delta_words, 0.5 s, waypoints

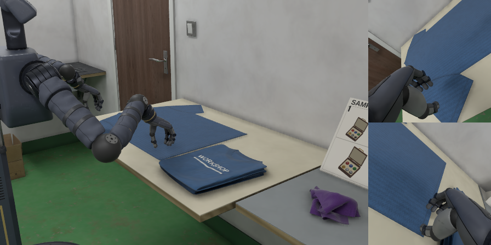R -108 628 1582, 0 100 0, 81 0 58, 37, tips 15 21 125, 21 73 125, 4 73 126, -12 74 122, -27 76 110. L -454 573 1909, 0 100 0, -81 0 -58, 37, tips 15 -21 124, 21 -73 125, 4 -73 126, -12 -74 122, -27 -76 109. Base. Camera 1489, -1 32 95, 100 2 0

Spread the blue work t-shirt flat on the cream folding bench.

R right 1 down 17 away 1 tipaway 0 open 1t500499500i500500500m500500500r500500500l500500500 L left 26 down 71 near 6 tipaway 0 open 1t500501500i500500500m500500500r500500500l500500500 B500500500
